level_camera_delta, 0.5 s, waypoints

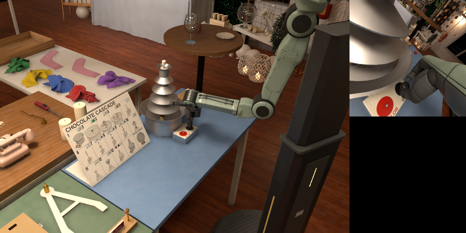R 115 1031 1468, 0 100 1, 28 -1 96, 12, tips 19 33 149, 21 74 150, 8 54 76, -14 52 67. Base. Camera 1113, 2 56 83, 100 -3 0

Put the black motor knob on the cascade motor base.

R499507501498501501488t501515497i502485496m500499500r500500500 B500500500
